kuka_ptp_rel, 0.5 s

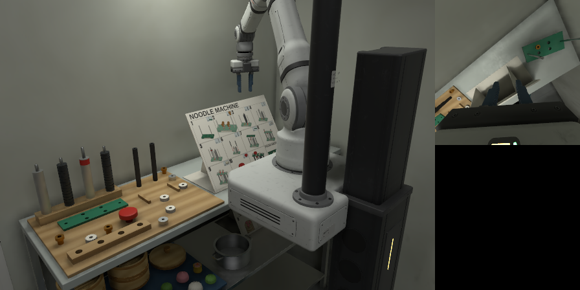R joints 30 33 88 0 59 2, 566 -296 294, 0 -1 -100, -52 -85 1, 36. Torso joints 589. Base. Camera -465 773 594, 70 -62 -35, -67 -74 -3

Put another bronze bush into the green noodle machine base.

PTP_REL {A1 -13.66, A2 -0.57, A3 9.35, A4 -0.18, A5 -8.65, A6 8.85}
